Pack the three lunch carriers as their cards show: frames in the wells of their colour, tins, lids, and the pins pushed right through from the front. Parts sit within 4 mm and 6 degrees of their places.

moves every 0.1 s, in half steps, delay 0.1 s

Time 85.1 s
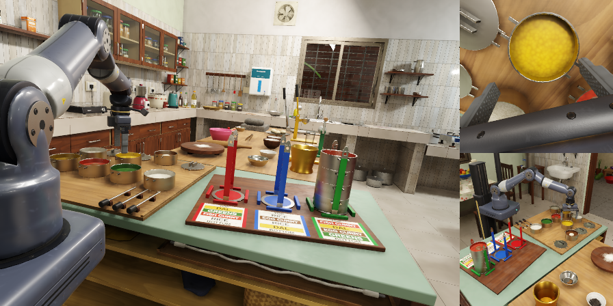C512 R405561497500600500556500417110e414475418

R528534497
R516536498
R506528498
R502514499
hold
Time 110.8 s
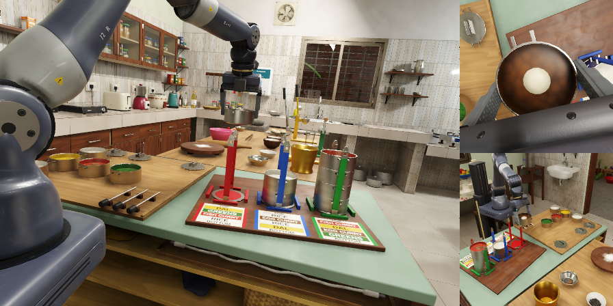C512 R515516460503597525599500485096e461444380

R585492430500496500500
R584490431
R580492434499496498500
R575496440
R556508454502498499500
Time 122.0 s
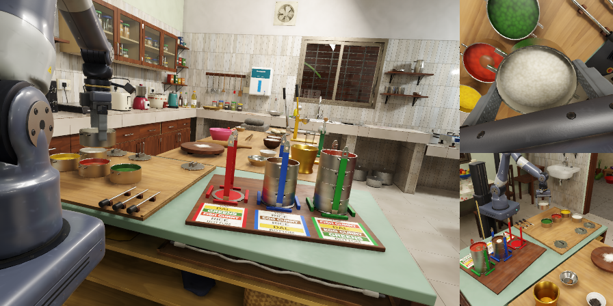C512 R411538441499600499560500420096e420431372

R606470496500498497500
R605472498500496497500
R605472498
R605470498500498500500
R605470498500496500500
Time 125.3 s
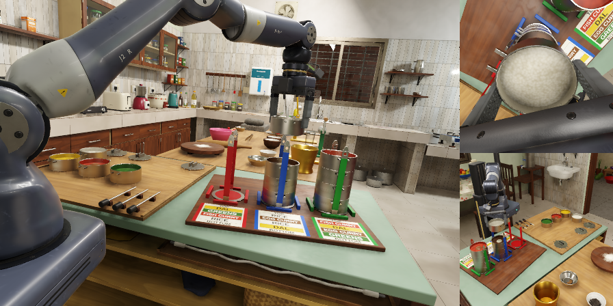C512 R543517436500600499569500428096e478457382

R499516498
R499538498
R499558498
R499564498
R499560498
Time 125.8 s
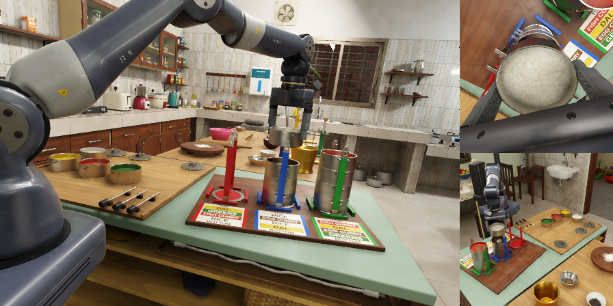C512 R543529436500600499569500428096e479458383

R499550498
R499536498
R499524498
hold
hold
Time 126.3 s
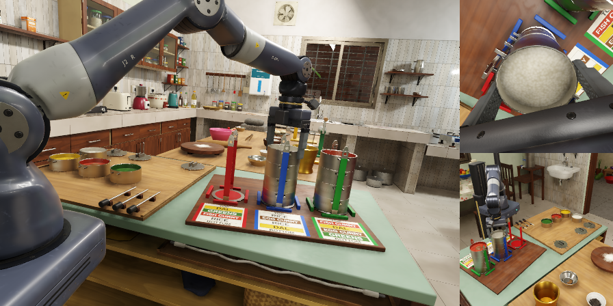C512 R543538436500600499569499428096e480460384

R499500498500502500515
hold
hold
hold
R499492498
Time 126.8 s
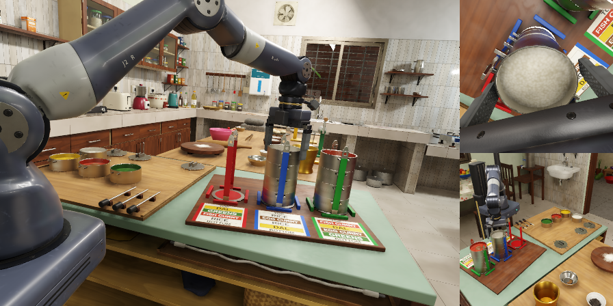C512 R543539436500600499569499427110e480460384

R497468500
R493442500
R476430508
R453432517
R429458528500502500500
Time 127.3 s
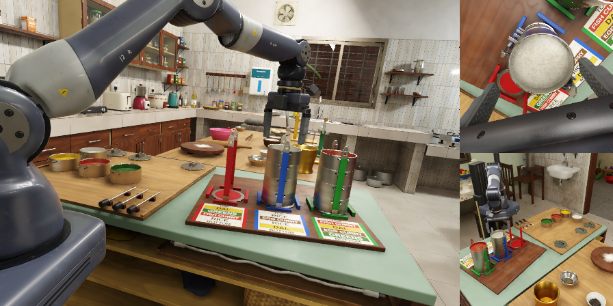C512 R540527437500600499569499427110e478457383

R410482536500504500500
R404496541
R401498541501504502500
R401500541501504502500
R402498539500504500500
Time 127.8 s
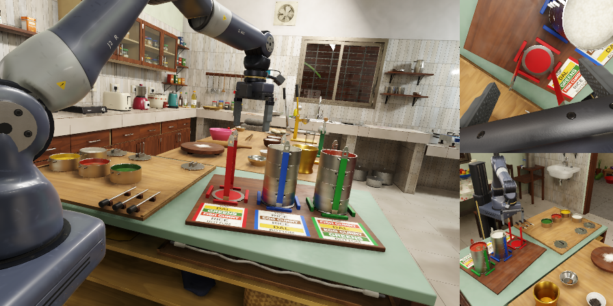C512 R513523449500600500566500425110e462447385

R402498542500504500500
R404502541
R405510540501502502500
R407520539501504502500
R408530537
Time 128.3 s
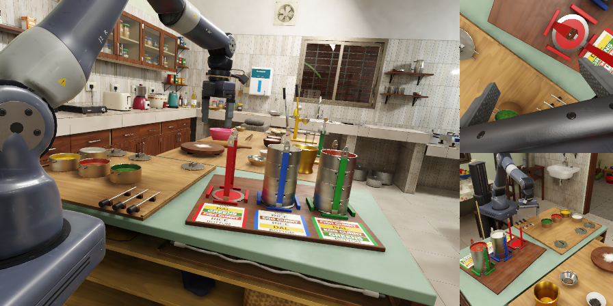C512 R487525461500600500564500423110e450445389

R410534536501504502500
R408536537
R408536537500504500500
R410538536
R411538538501502502500
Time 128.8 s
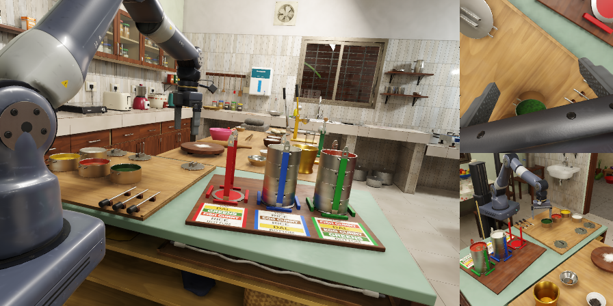C512 R465535471500600499561499421110e442447394

R408536537501504502500
R408536537
R411536538500502500500
R411536538501504502500
R412536535503504500500
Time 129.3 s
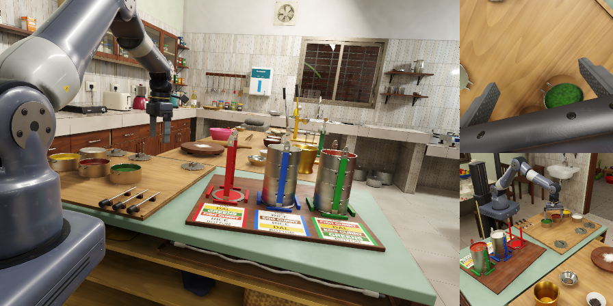C512 R440545482500600499559499419110e432454404

R410536536
R413536537500504500500
R419538535
R441540524501502502500
R467536512
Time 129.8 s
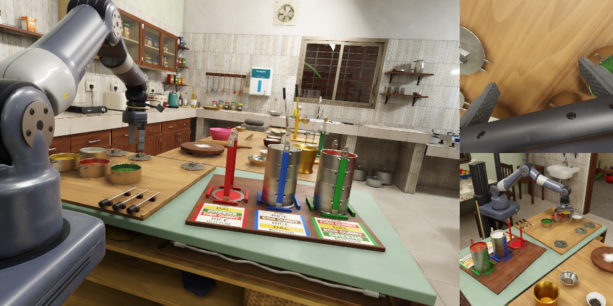C512 R416557493500600500556500417110e419468414

R488520504
hold
hold
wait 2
R503498498
R505498496
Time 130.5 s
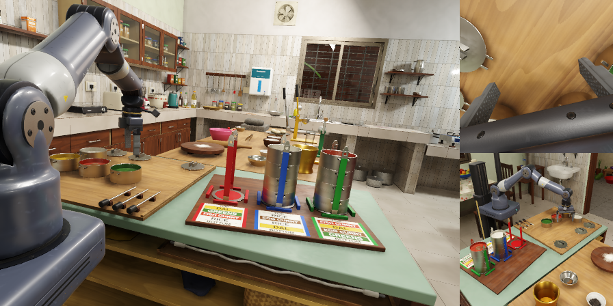C512 R414560494500600500556500417110e419470415

hold
hold
hold
B501503500
R502498499 B503514500
B506528500
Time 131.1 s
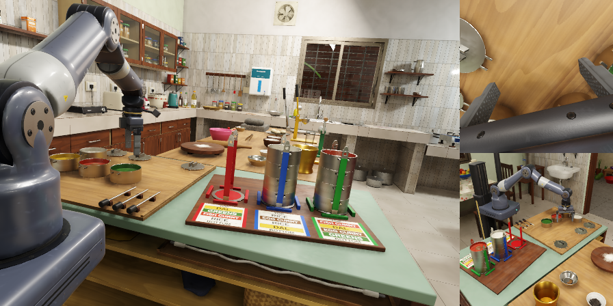C512 R414560494500600500556500417110e419469415

B509542500
B512551500
B513556500
B513556500
B511551500
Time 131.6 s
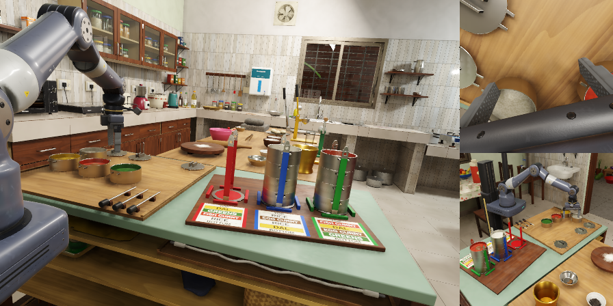C512 R392560500500600500556500417110e396469421

B509541500
B507529500
B504515500
hold
hold
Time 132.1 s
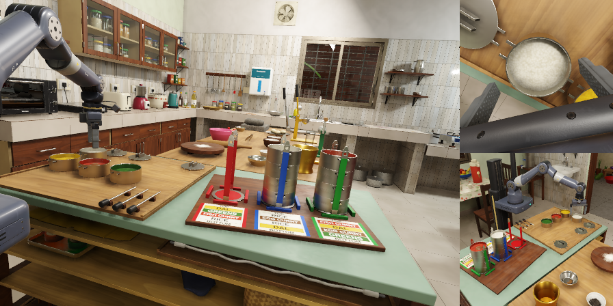C512 R372560505500600500556500417110e376469427

hold
hold
hold
hold
R500502497
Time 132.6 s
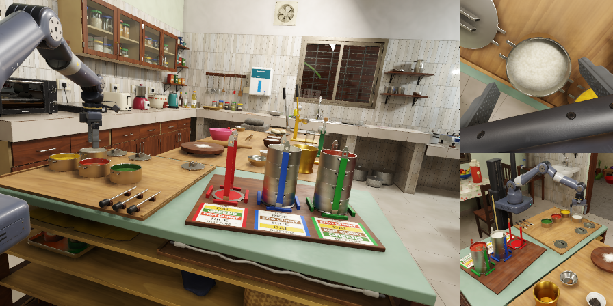C512 R372560505500600500556500417110e376469427

R504522495
R504542492
R504544492
R502536496
R502520499
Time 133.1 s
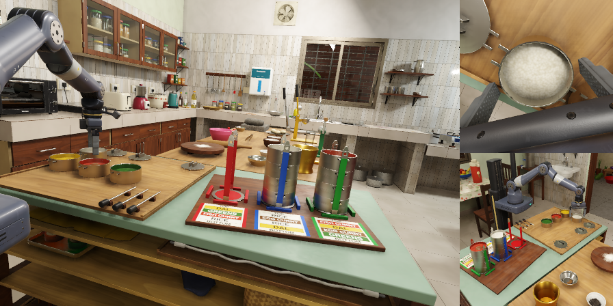C512 R372568504500600500556500417110e376473428

hold
hold
R500498497500500500474
hold
hold
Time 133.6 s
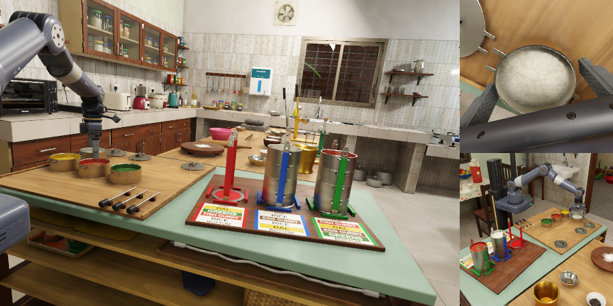C512 R372570504500600500556500417103e376473429

hold
R502498499
hold
R502492499
R502470499
R502444499
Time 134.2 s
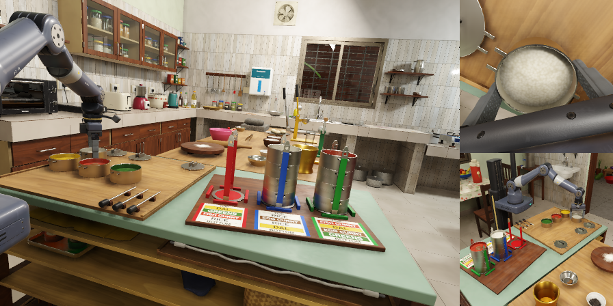C512 R372569504500600500556500417096e376472428

R508422494
R519414489
R546428478500498500500
R572454467
R588466458500498500500
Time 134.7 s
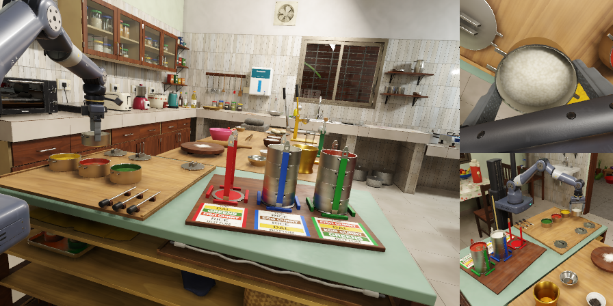C512 R379551501500600500557500418096e381460421

R591470455500496500500
R593470454500496500500
R592470457500496500500
R592470457
R593472454500498500500
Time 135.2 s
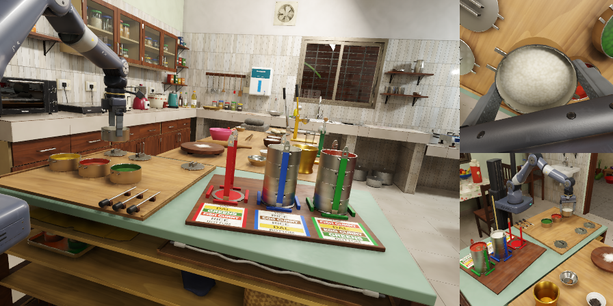C512 R402544490499600501559501420096e391452413

R591470455500496500500
R591470455
R591470455499498498500
R593470454499496498500
R594470456
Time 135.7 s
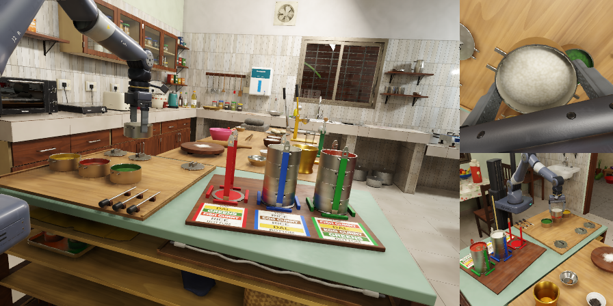C512 R427536478499600500561501421096e401446404

R594470456500496500500
R593470454
R593470454500498500500
R592470457502496499500
R591472455
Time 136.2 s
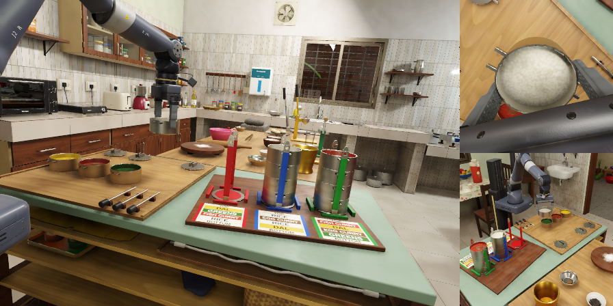C512 R455528464499600500564501423096e413444396

R591470455499498498500
R591470455499496498500
R593470454
R593470454500496500500
R590472457
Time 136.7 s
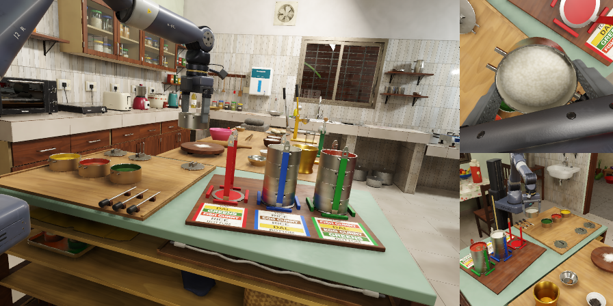C512 R480520452499600500567501425096e424447392

R590472457500498500500
R590474457499496498500
R580480461
R559500472502498499500
R534516482
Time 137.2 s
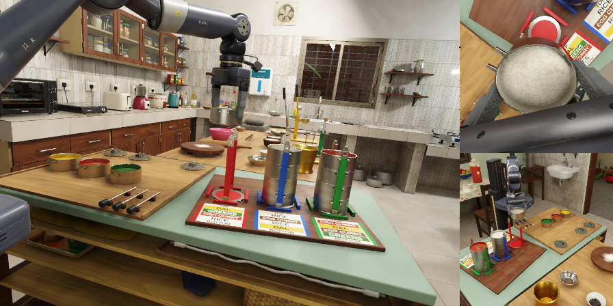C512 R504515441499600500569500427096e437456390

R513512491
R502502496
R499498498
hold
hold
hold
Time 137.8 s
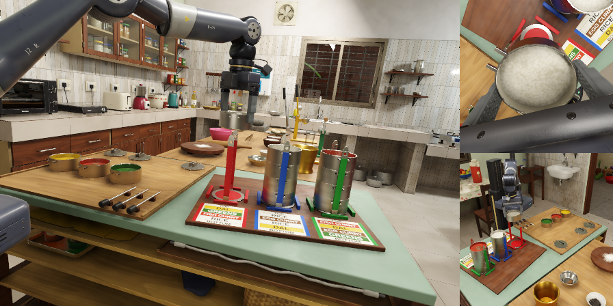C512 R507517439499600501569501428096e439457390

R496498501
R494498499
R494496499
hold
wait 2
R498516497
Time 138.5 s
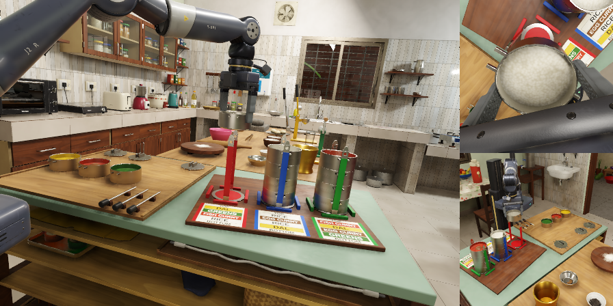C512 R506517440499600501569501428096e438457390

R496538498
R496556498
R497564500
R499572498
R499574498
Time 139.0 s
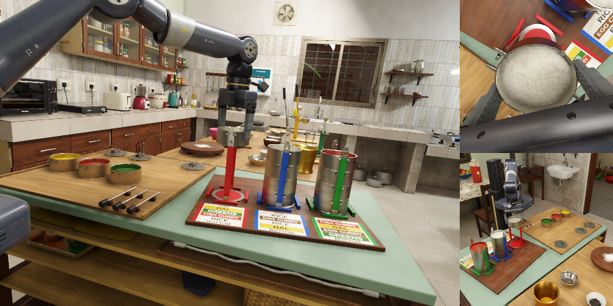C512 R506531440499600501569501428096e439458390

R499582498
R499590498
R499594498
R498590497
R497576500
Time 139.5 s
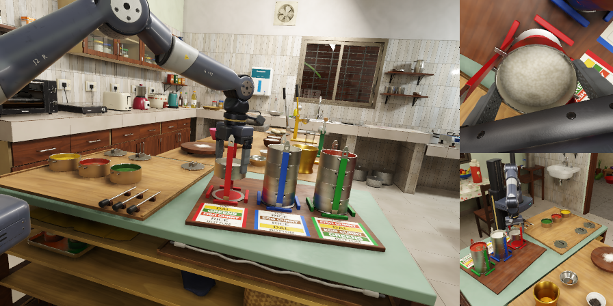C512 R506556440499600500569501428096e443464393

R497558500
R499536498
R499522498
hold
hold
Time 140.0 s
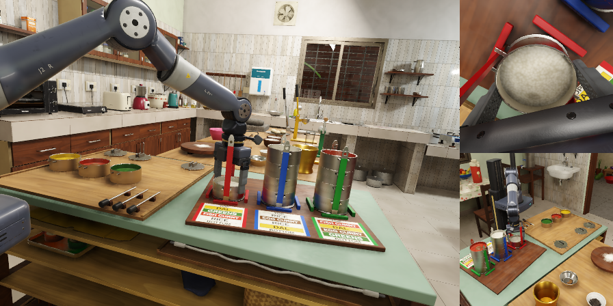C512 R506568440500600500569501428096e446470396

R499500498500500500515
hold
hold
hold
R497494500
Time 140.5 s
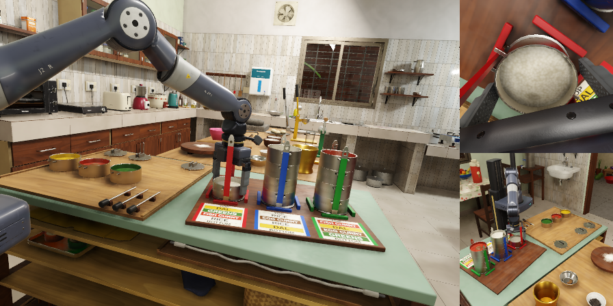C512 R506569440499600500569501428110e446471396

R497466500
R499436498
R499408498
R497396500
R493390500
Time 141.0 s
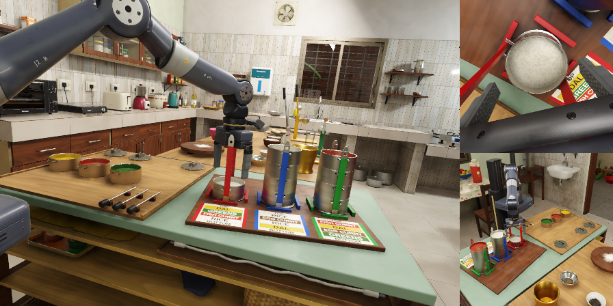C512 R506550440500600500569501428110e442463393

R486392501
R481394501
R476404505
R463432507500502500500
R447464509500504500500
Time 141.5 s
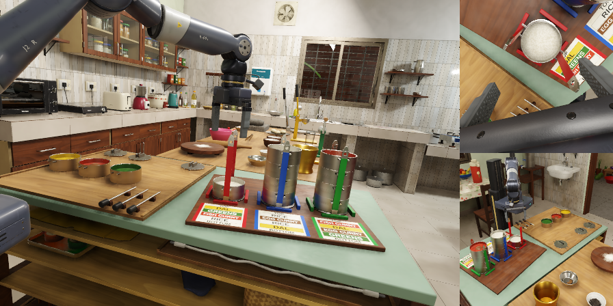C512 R501526441500600501569501428110e436455390

R423490514498504501500
R403506519500504500500
R397520521500504500500
R398528520500504500500
R398532520500504500500
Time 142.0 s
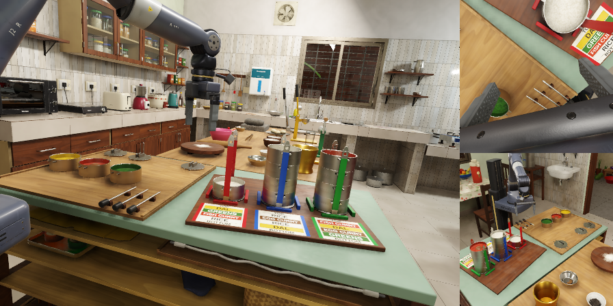C512 R478527446500600500566500425110e423444388

R398532520501504502500
R398534520501504502500
R397534521500504500500
R398532520500504500500
R397534521500504503500
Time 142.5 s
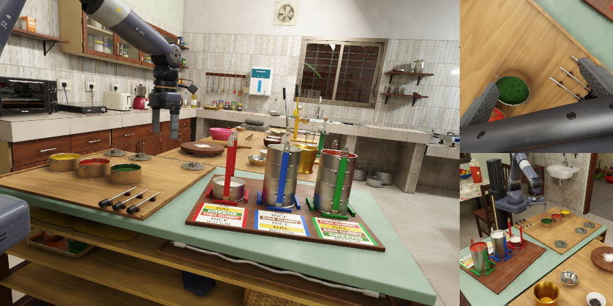C512 R450536452500600500563500422110e410439389

R398534520501504502500
R398534520500504500500
R398532520500504500500
R398534520501504502500
R398534520501504502500
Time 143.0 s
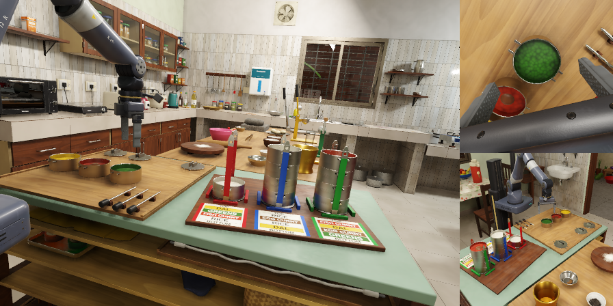C512 R420547459500600500560500420110e397438394

R400534519498504501500
R401534521500504500500
R407536519501504502500
R432536512501504502500
R463536507
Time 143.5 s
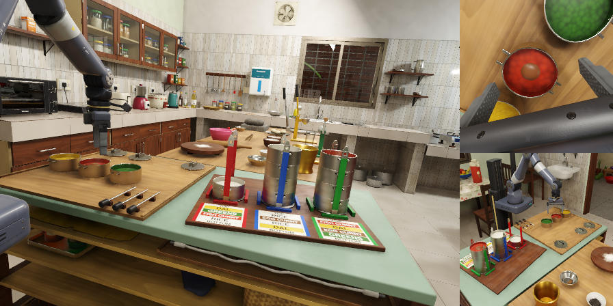C512 R396556464500600500557500418110e389441401

R486522501
R497506500
hold
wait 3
R503498498
hold
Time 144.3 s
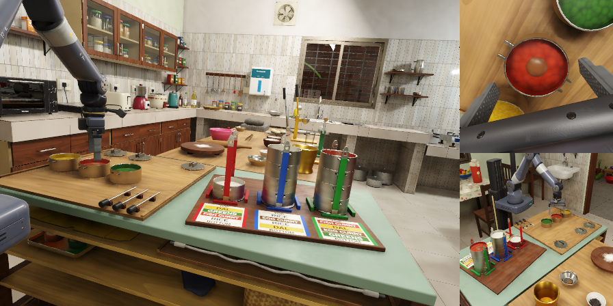C512 R393560465500600500556500417110e387443404

R503500498
hold
hold
hold
R499522498
